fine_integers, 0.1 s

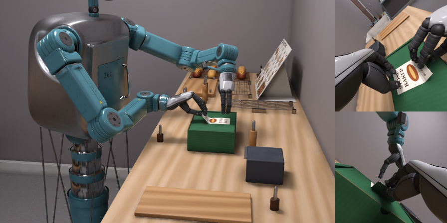R 466 89 107, 77 17 -61, 60 13 79, 0, tips 15 41 123, 22 50 125, 4 51 125. L 541 112 123, 0 0 -100, -39 92 0, 20, tips 15 -29 124, 21 -64 125, 5 -64 125. Base. Camera 958 -1477 593, -36 89 -28, 93 38 0
46616,8904,10726,15139,18834,9250,0,1528,4098,12317,2151,4986,12529,378,5094,12494,54059,11248,12334,6213,-30744,24,1968,1515,-2938,12425,2101,-6392,12528,450,-6420,12530,0,0,0

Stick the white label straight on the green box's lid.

46589,8889,10758,15140,18842,9242,0,1791,6382,11228,1860,3017,11533,470,4183,11982,54297,10331,11534,6227,-30775,71,1916,1531,-2959,12423,2098,-6399,12526,449,-6413,12533,1,2,0
